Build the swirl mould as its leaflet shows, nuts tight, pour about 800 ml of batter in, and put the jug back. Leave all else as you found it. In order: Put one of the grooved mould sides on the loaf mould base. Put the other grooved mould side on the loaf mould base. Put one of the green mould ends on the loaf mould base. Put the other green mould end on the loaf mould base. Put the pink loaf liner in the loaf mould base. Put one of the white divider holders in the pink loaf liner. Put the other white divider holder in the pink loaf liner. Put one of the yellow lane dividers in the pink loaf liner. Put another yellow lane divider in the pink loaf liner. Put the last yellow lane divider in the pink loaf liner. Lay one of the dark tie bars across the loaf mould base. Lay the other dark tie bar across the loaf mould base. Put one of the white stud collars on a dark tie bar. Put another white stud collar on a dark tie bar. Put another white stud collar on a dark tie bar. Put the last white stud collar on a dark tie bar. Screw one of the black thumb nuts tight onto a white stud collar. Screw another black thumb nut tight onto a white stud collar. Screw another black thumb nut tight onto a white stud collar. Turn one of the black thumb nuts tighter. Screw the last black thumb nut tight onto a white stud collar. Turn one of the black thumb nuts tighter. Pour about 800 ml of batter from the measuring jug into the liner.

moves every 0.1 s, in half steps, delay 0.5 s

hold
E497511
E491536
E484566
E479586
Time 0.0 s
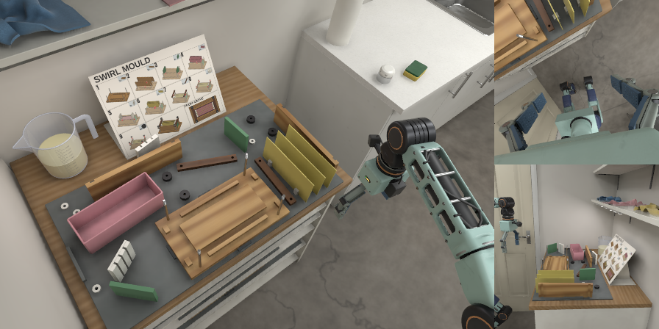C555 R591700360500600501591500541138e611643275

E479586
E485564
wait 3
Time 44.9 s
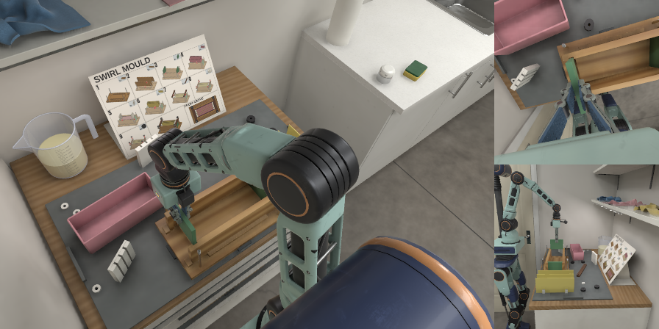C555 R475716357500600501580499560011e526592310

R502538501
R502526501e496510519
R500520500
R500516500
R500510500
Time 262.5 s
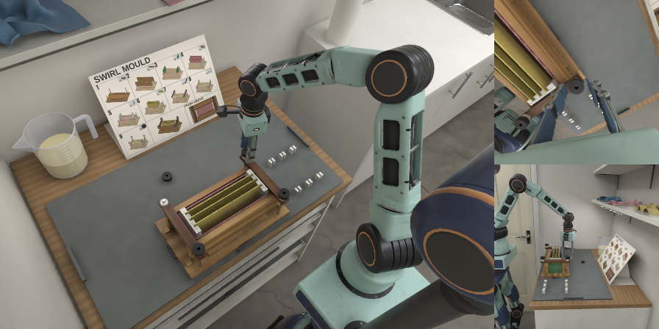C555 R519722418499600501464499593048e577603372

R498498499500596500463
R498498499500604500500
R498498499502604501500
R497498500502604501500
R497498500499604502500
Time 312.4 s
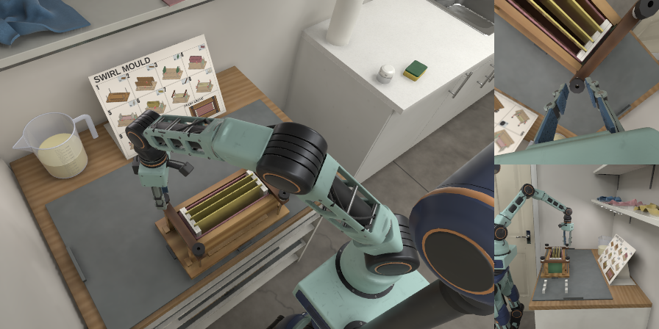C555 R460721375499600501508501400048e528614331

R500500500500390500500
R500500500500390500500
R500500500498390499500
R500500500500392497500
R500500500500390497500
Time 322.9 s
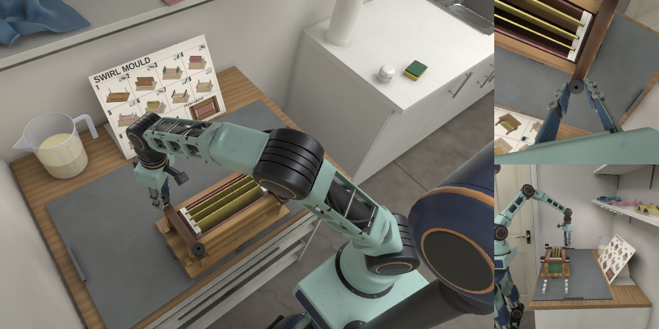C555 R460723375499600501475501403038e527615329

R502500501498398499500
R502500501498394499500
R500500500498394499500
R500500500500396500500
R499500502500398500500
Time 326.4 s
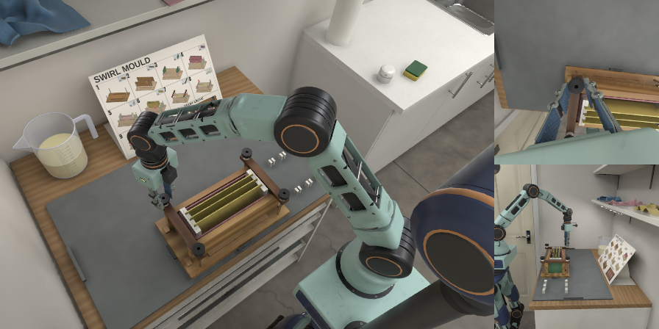C555 R461723374500600500561500579032e535613350

R501498508504608501500
R501496508503608500500
R504496508503610500500
R504496508503610500500
R505496506503610500500
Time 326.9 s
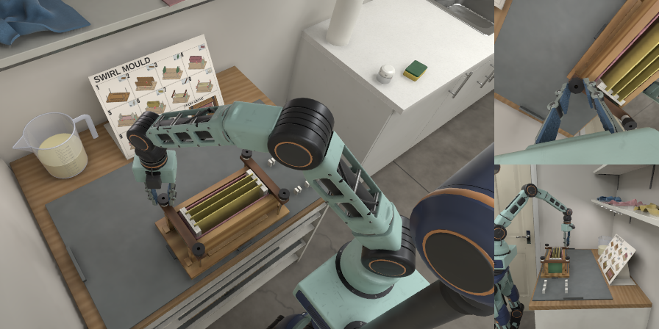C555 R460723374499600499600500491032e532613343

R505496506503610500500
R506496505503608500500
R505496504501600498500
R506496502501562498500
hold
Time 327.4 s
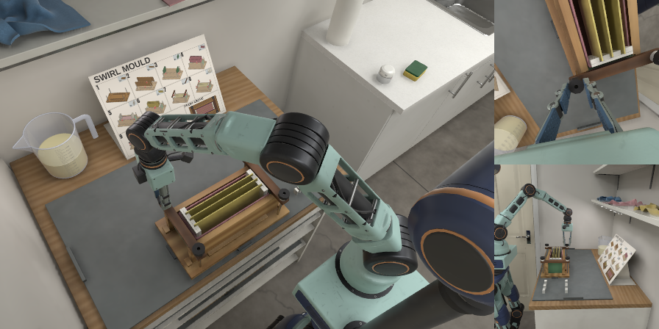C555 R460723375499600500545500411032e529614336

hold
R507496500501500498500
hold
R506496499501496498516
R506496499501484498500
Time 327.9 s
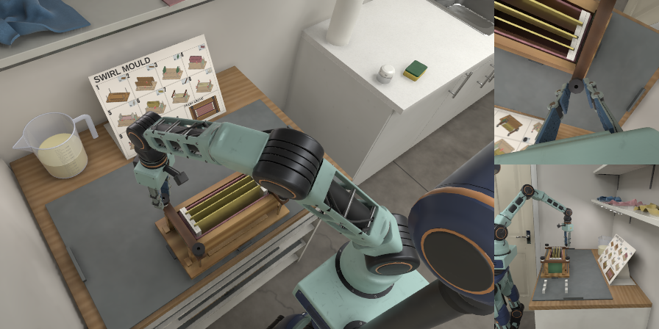C555 R460723375499600500468500405032e526616329

R506496499501464498500
R502498501501434498500
R500504503501408498500
R502502501500398497500
R501500498498396499500
R498498499500396500500
R500500500500396500500
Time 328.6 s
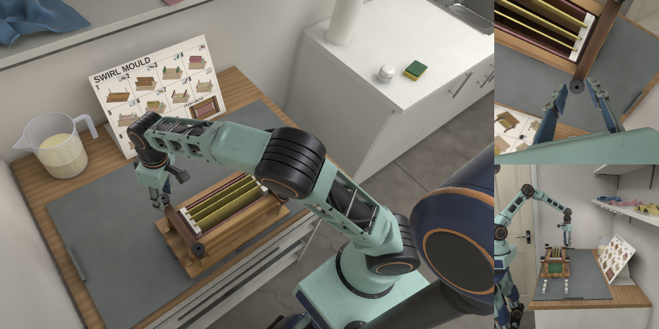C555 R460722375499600501480501402048e527615330

R500500500498396499500
R502500501498396499500
R500500503500396500500
R500500500500394500500
R500500500500396497500
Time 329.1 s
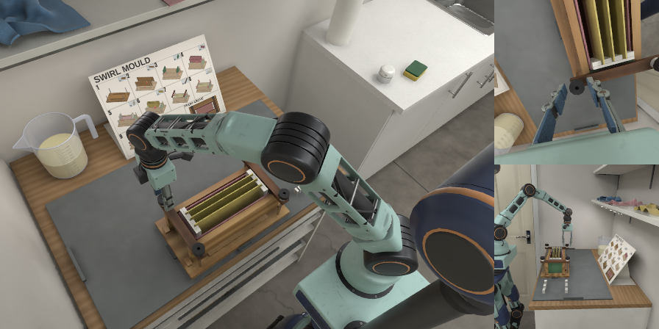C555 R460722375500600501573501432048e530613338

R500500500500396497500
R500500500498396499500
R502500501500396500500
R502500501500398500500
R500500500498396499500
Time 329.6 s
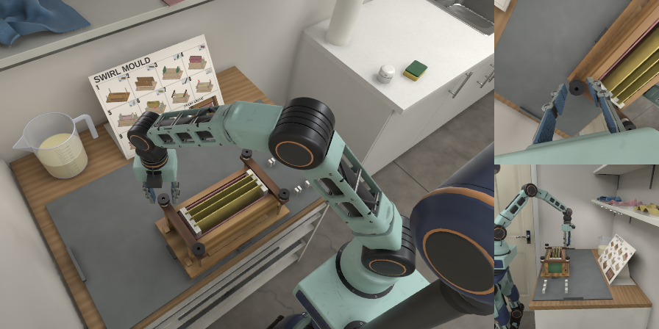C555 R460723375499600501599501513048e533612343

R500500500498394499500
R500502500498394499500
R500502500501394498500
R500500500501396498500
R500500500498398499500
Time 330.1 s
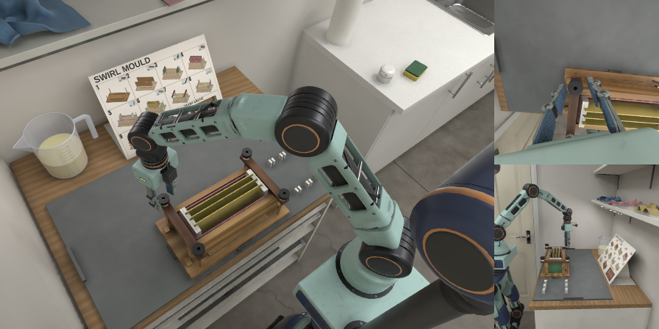C555 R460722375499600501536499593048e536613352

R502500501498396499500
R502500501498396499500
R500500500498410499460
R497502500500484500460
R500500500502562501460
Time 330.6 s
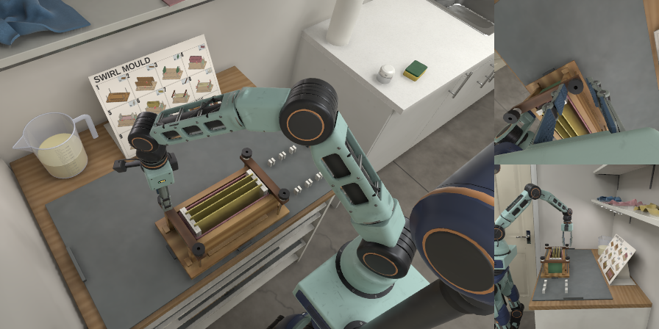C555 R460723375500600502450498587048e537614357

R500498497502600501465
R498498499502608501500
R498498499500610503500
R497498500500610503500
R496498502502608501500
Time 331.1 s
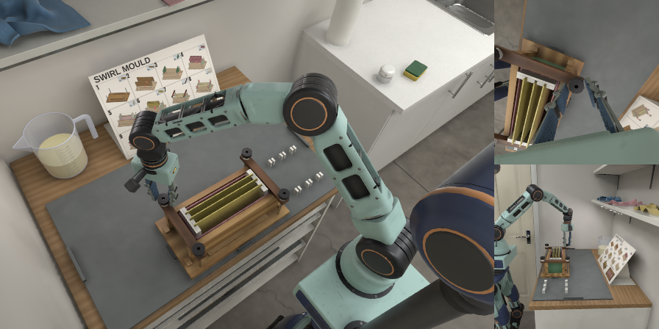C555 R460723375500600501406500534035e539616363

R496498502502610501500
R495498504503608502500
R495498504503608502500
R495496506503608502500
R495496506503610502500
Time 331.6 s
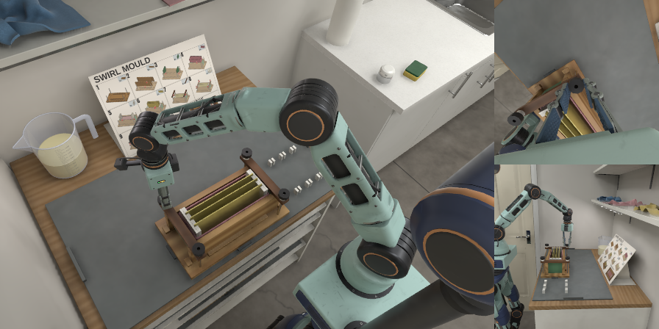C555 R461723375500600500475500597032e537614356

R497496508504610501500
R497496508504610501500
R498496509504610501500
R500496510504608501500
R500496510504608501500
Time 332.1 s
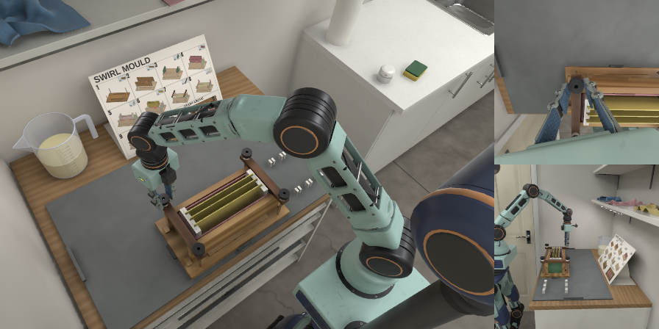C555 R461723374500600499568500573032e534613348

R503496510503608500500
R503496510503608500500
R504496508503610500500
R505496506503610500500
R505494506503610500500
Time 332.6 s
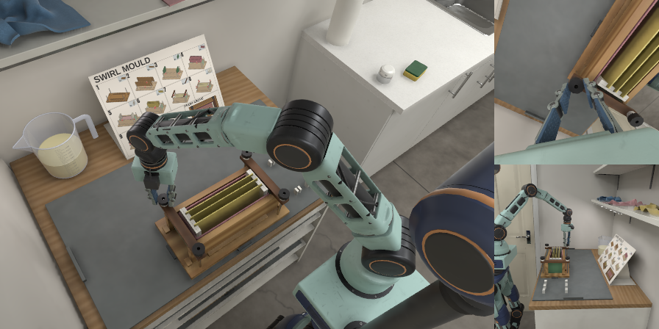C555 R460723374499600500596501471032e531613340

R506494505503610500500
R508494503501602498500
R506494502501564498500
R507494500
hold
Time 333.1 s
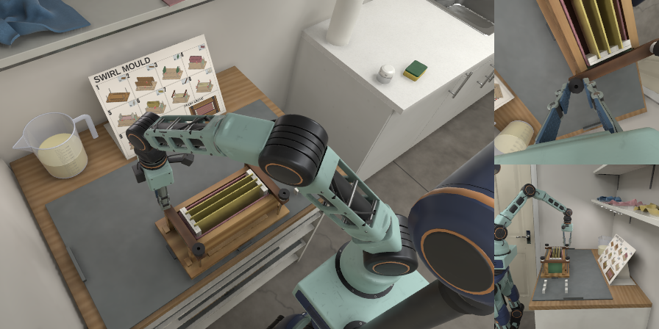C555 R459723375499600500536500407032e528614334

hold
R507496500501484498516
R507496500501464498500
R506496502501432498500
R500500500501404498500
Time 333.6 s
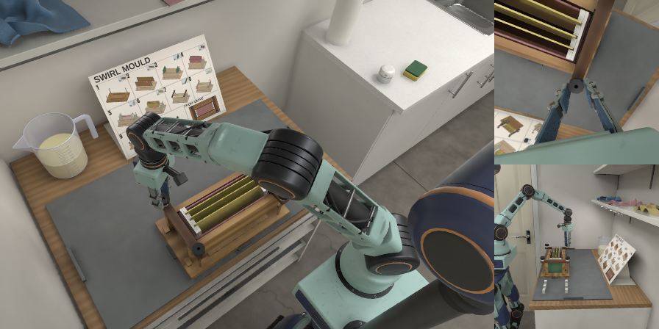C555 R459723375499600500468500405032e526616329

R500502500501392498500
R500500500501390498500
R500500500498388499500
R500500500498392499500
R502500501498390499500
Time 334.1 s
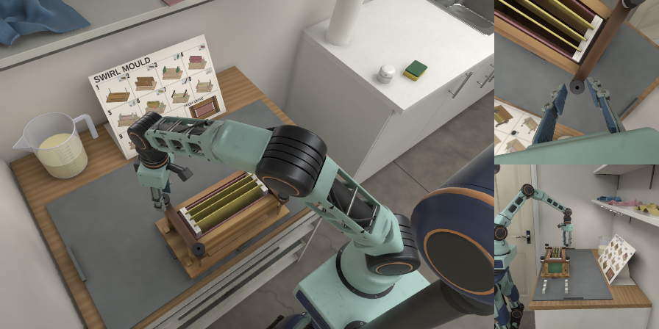C555 R461723375499600501495501400048e527615331

R502500501500390500500
R500500500500392500500
R500500500500392497500
R500500500500392497500
R500500500498390499500
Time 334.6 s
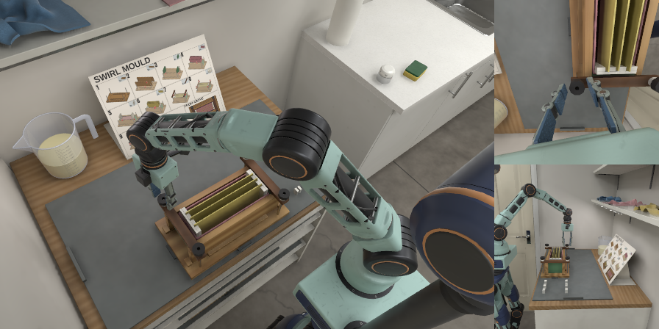C555 R460723375500600501583501444048e530613338

R500500500498388499500
R500500500500392500500
R500500500498390499500
R500500500498390499500
R500500500498390499500
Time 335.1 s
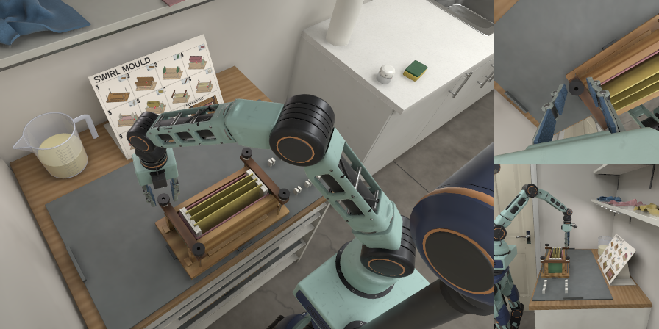C555 R460723375500600501591499541048e533613345

R500502500500388500500
R500502500500390500500
R500502500500390497500
R500500500500390497500
R500500500498390499500
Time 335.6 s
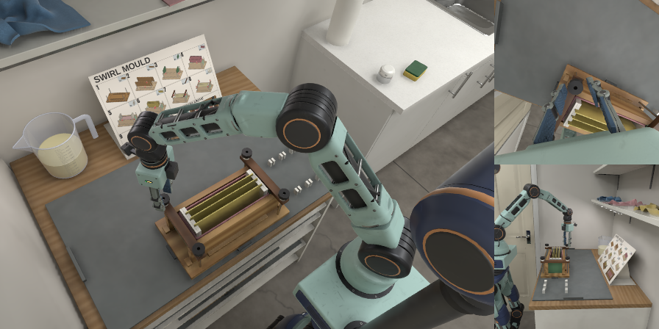C555 R460723375500600501512499599048e536613353

R502500501498390499500
R502500501500406500460
R500500500500482500460
R501500498500562500460
R498500499502600501460
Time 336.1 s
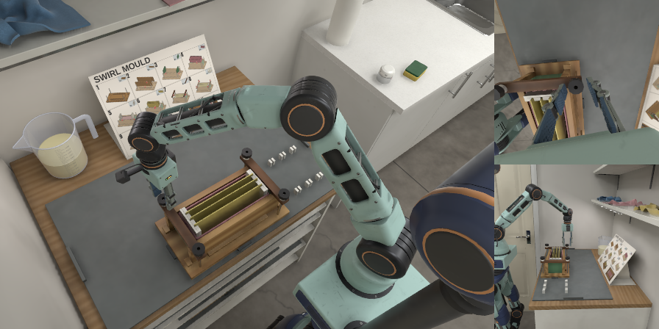C555 R460723375500600501420499560048e538615360

R500498500502608501500
R500498500500608503500
R500498500500608503500
R499498502502608501500
R499498502502610501500
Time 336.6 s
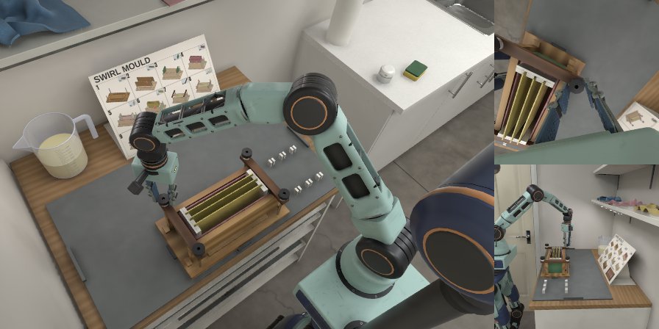C555 R460723375500600501404500527033e539616363

R498498503502608501500
R498498503503608502500
R496498505503608502500
R496498505504606501500
R498496506504608501500
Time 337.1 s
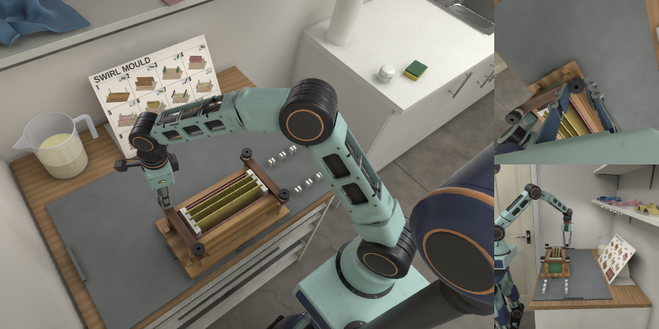C555 R461723375500600500471500596032e537614356

R498496506504610501500
R498496506503610502500
R500496507502610501500
R502496504502610501500
R502494501503608500500
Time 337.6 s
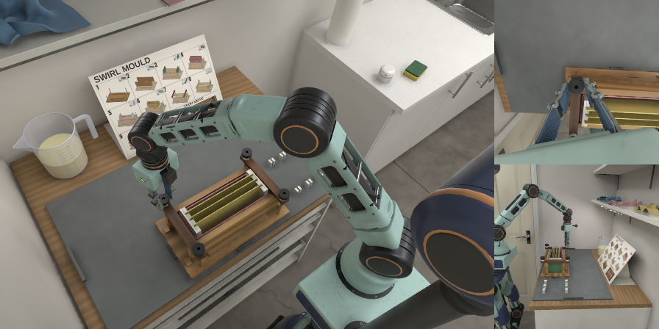C555 R461723374500600500572500570032e534613347

R500494500503610500500
R500494500502610501500
R500494500502612501500
R499494502502610501500
R502494504502570501500
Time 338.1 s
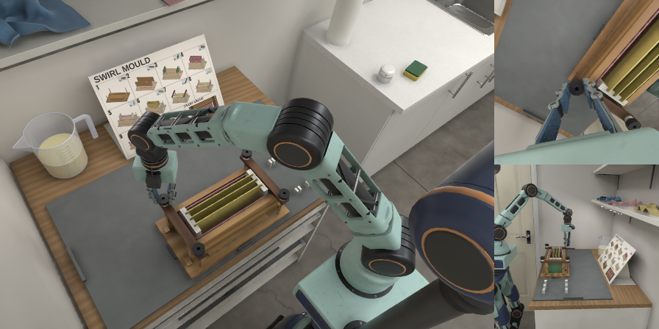C555 R460723375499600501597501476030e531613340

R499494502502530501500
hold
R500494503
R500494503500506503500
R500494503500536503500
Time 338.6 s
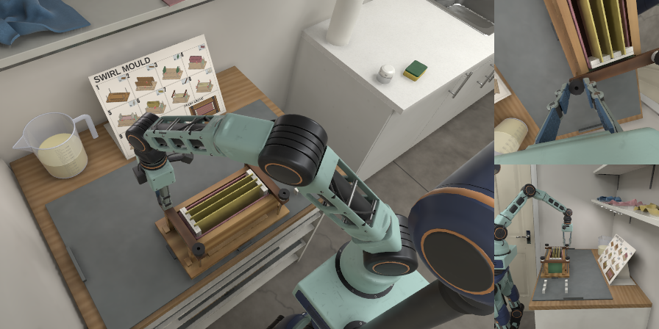C555 R460724375500600501539501408033e528614334

R500494503502562501500
R499494502502546501500
R499494502502518501500
hold
hold
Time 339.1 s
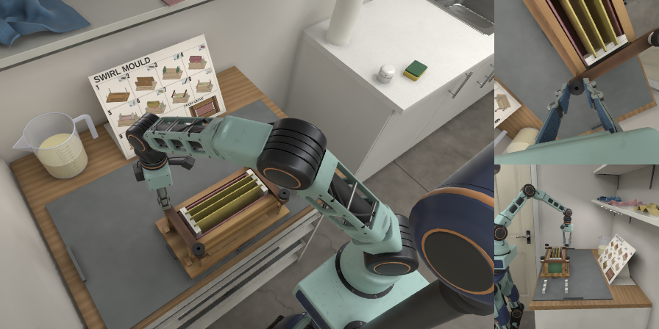C555 R460724375500600500529500404032e528615333

R496494502502504501520
hold
hold
hold
R501502498498494499500
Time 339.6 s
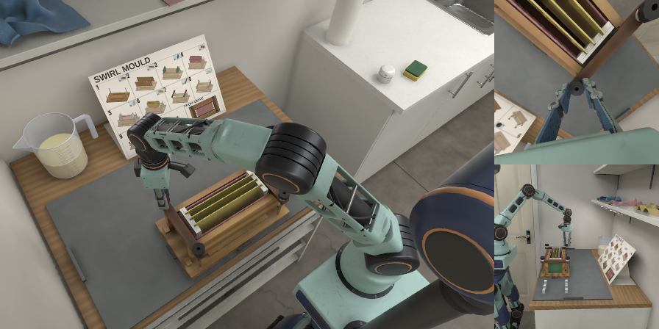C555 R461724375500600501504501400030e527615332

R503492500498456499500
R503482500500416500500
R501474498500400500500
R504472495500396500500
R506474492500396500500
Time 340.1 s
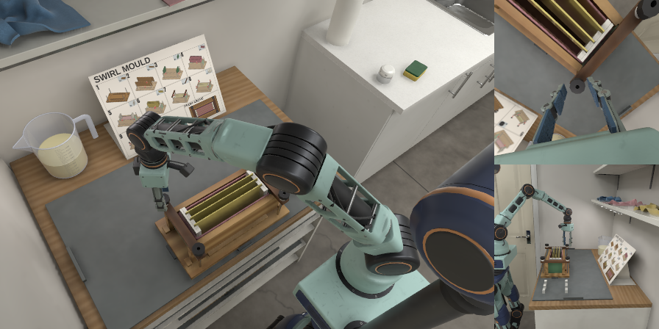C555 R460723375499600501502501400050e527615331

R512480487498396499500
R517488478498394499500
R521496471498394499500
R526500465500396500500
R529500461498396499500
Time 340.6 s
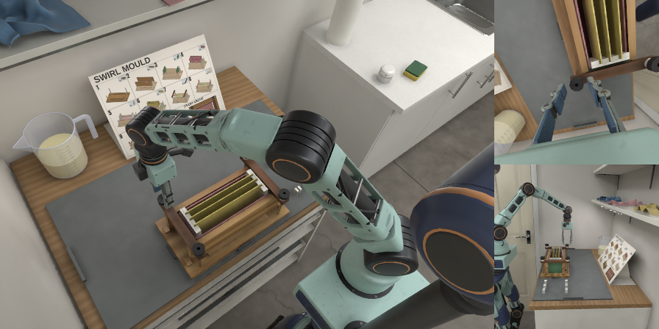C555 R461718375499600501567501426050e532611336

R531500458498396499500
R533500455498394499500
R536500455498394499500
R536500455498396499500
R535500453498396499500
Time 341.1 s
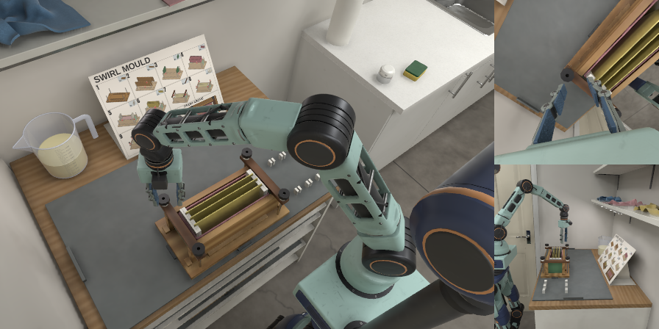C555 R465715368499600500599501515050e539606339

R535500453500396500500
R533500455500394500500
R531500458498394499500
R527500463498394499500
R525500466498394499500
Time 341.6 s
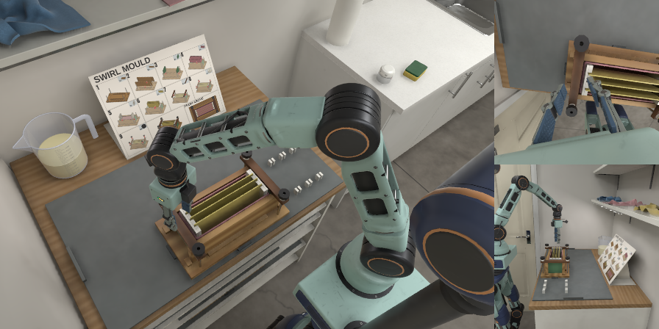C555 R474715356500600500542500591050e548600339

R521500471498396499500
R517502478498396499500
R511508486500396500500
R507516490500394500500
R504524495498394499500
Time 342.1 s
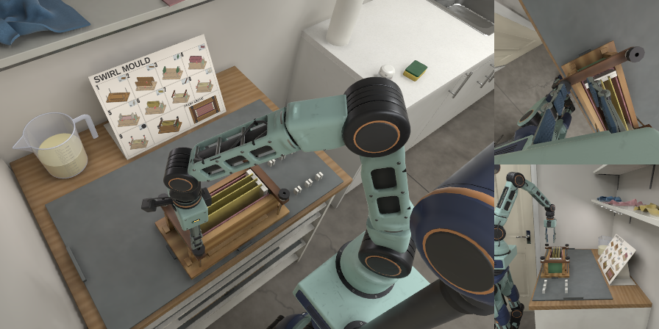C555 R483715344500600500447500585050e556597339

R500528500498394499500
R499526502500396500500
R502524501499402502500
R503514500499440502500
R500504500500478500500
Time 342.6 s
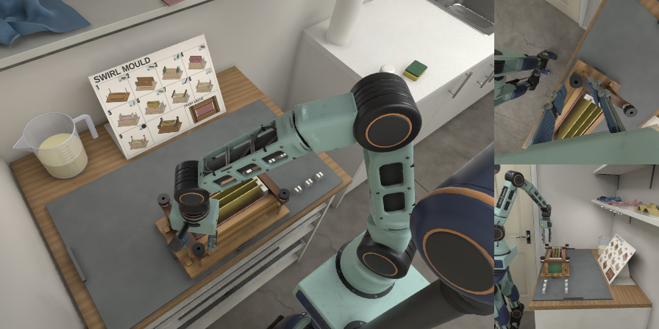C555 R487717339500600500400500492050e558597343

R498500499
hold
R500500500500500500497
hold
R498498499500508500460
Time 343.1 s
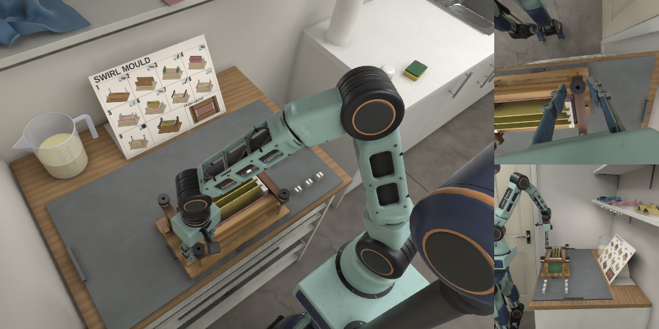C555 R487723339500600500432500427050e556599349

R498498499500548500460
R498498499500588500460
R500500500500606500467
R500500500500614500500
R500500500503612500500
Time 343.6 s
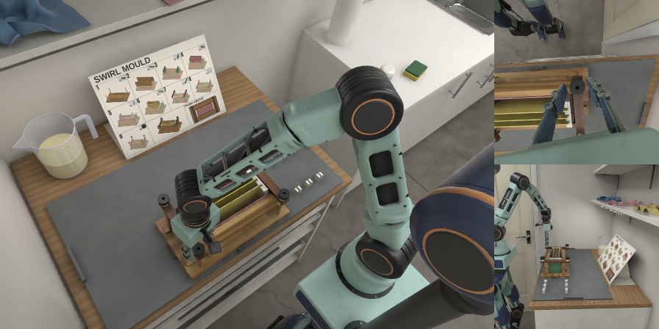C555 R487723339500600500433500426046e556599348

R500500500503612500500
R500498500500612500500
R500498500500614500500
R500498500502612501500
R500498500503612500500
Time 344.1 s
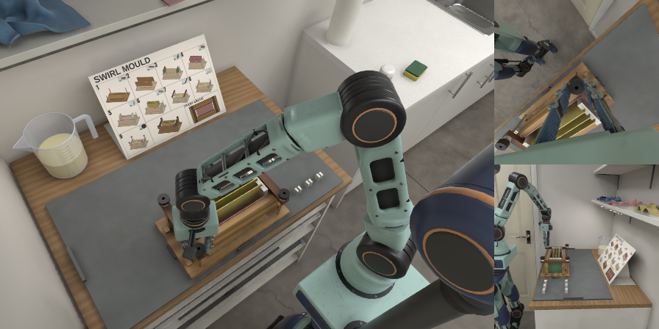C555 R487723338500600499400500491032e555598344

R500498500503614500500
R500498500503614500500
R500498500503612500500
R500498500503612500500
R498498499503614500500
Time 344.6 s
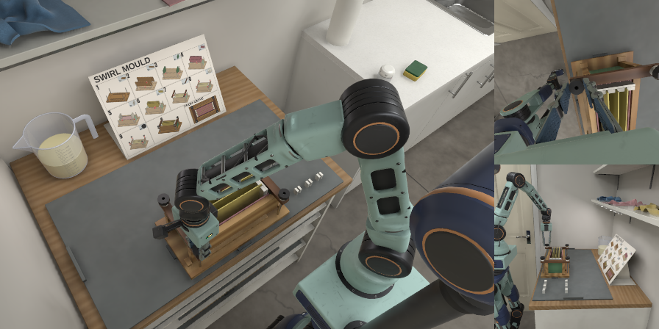C555 R487723338500600499441500581032e555597338

R498498499503612500500
R498498499501612498500
R498498499501612498500
R498498499501612498500
R498498499501614498500
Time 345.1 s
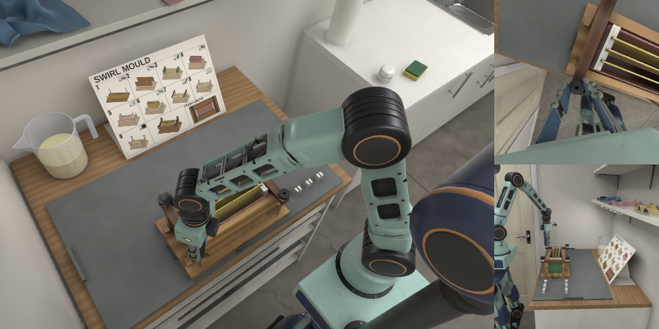C555 R487723338499600499550501586032e554596332

R498498499501614498500
R498498499500614497500
R500498503500618500500
R502498501502616501500
R500498500502612501500
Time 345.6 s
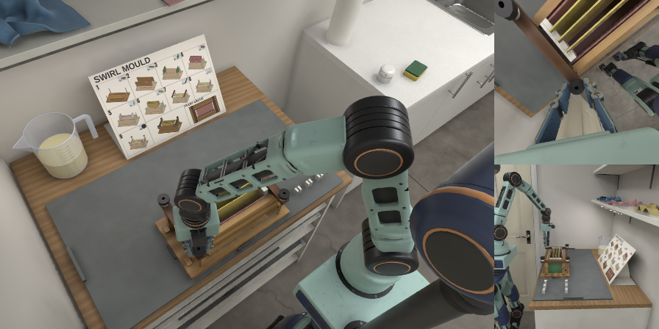C555 R487723338499600500599501511032e554596328

R500498500501608498500e496502472
R500498500501570498500
hold
R500500500502506501500
hold
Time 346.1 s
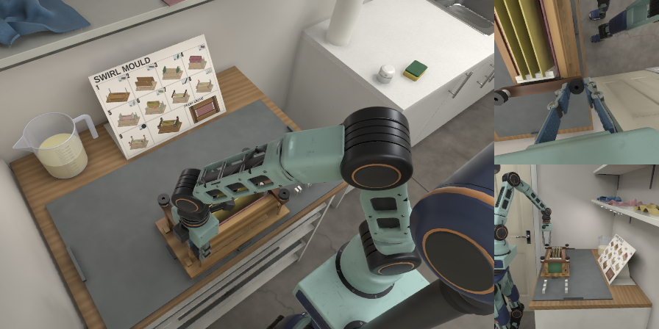C555 R487723338500600500561500420033e553597323

hold
R502500501500484500517
R503500502500466500500
R503502502500450500500
R502502501499438502500
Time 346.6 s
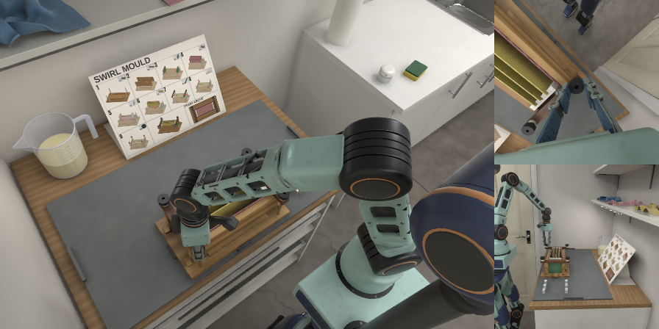C555 R487723338500600500513500401030e552597319

R500500500499434502500
R500498500500440500460
R500500500500472500460
R498500499500508500460
R500500500500516500462
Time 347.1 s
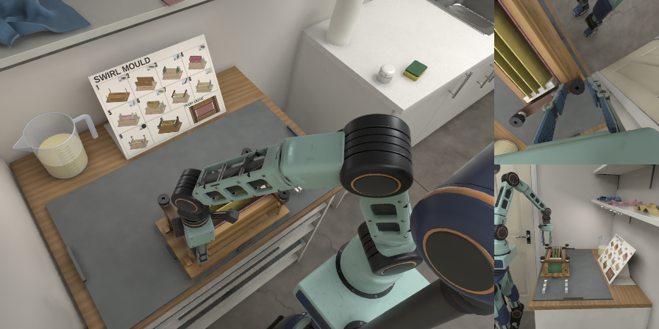C555 R487723339500600500540500408048e552597321

hold
hold
hold
hold
R499500502500536500500
